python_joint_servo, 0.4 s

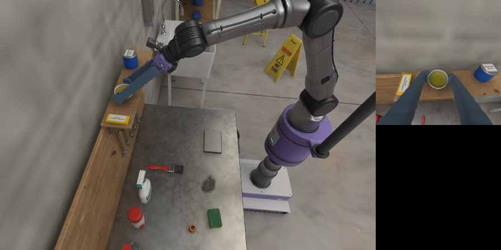R joints -18 29 74 -29 41 -136, 1013 182 561, 67 -12 -73, -17 -99 0, 82. Torso joints 278. Camera 722 859 1245, 0 -60 -80, -100 -7 6
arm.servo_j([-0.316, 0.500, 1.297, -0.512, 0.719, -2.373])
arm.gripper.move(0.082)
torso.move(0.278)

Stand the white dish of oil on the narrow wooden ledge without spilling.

arm.servo_j([-0.316, 0.500, 1.318, -0.521, 0.703, -2.360])
arm.gripper.move(0.072)
